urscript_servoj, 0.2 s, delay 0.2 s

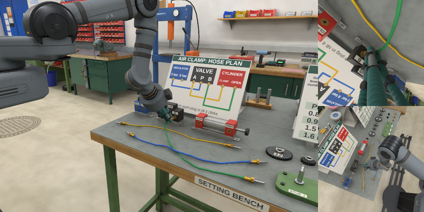R joints 53 -37 69 126 6 -65 103, 598 -199 908, 66 -2 -75, -75 1 -66, 10. Torso joints 914. Camera -158 -671 1283, 77 54 -34, 57 -82 0
servoj([0.9242, -0.6537, 1.1986, 2.1906, 0.1125, -1.1325, 1.7964])
rq_move(234)
set_torso([0.914])

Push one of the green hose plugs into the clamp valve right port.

servoj([0.8776, -0.6205, 1.2039, 2.0788, 0.0744, -1.0171, 1.7881])
rq_move(255)
